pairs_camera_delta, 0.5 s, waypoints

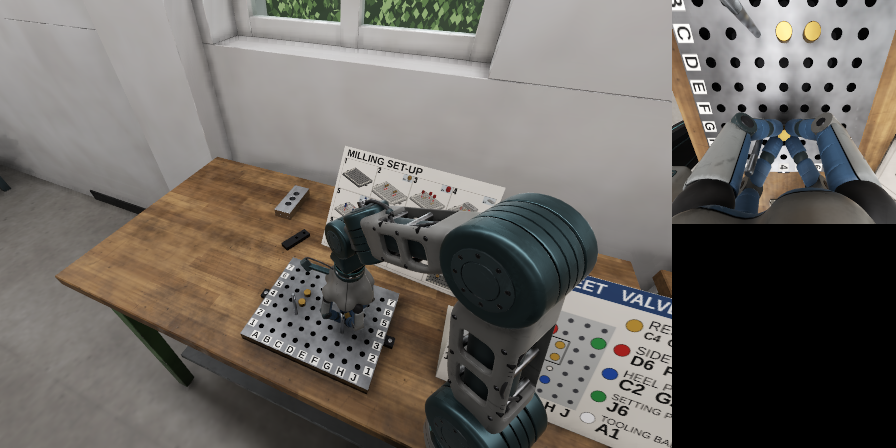R 26 209 710, 0 73 68, 93 -25 27, 12, tips 0 -15 157, 16 0 157, 0 16 157, -16 0 157. Base. Head 24 43. Camera 1552, 0 -73 -68

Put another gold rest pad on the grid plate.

position x=+0 y=+8 z=+7 rotation rx=+0.5 ry=+0.0 rz=+0.0 grip=-12 thumb thumb_x=+0 thumb_y=+11 thumb_z=-5 index index_x=-17 index_y=+0 index_z=-9 middle middle_x=+0 middle_y=-18 middle_z=-10 ring ring_x=+17 ring_y=+0 ring_z=-9 | base forward=+0 left=+0 turn_left=+0.0 | head pan=-0.1 tilt=+0.0
